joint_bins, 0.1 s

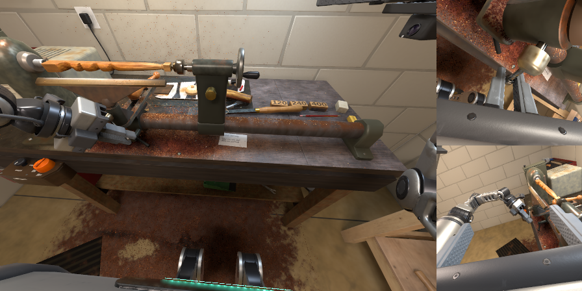R joints 51 33 1 117 -60 80 -9, 343 -121 1218, -1 100 -7, 99 1 -10, 110. L joints -43 81 46 134 -88 57 67, 372 264 948, 46 -45 -77, 34 -71 62, 13. Torso joints 354. Camera 118 6 1225, 66 5 -75, 7 -100 0

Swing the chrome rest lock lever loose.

129 128 128 128 128 128 128 255 126 123 129 125 141 122 119 0 128
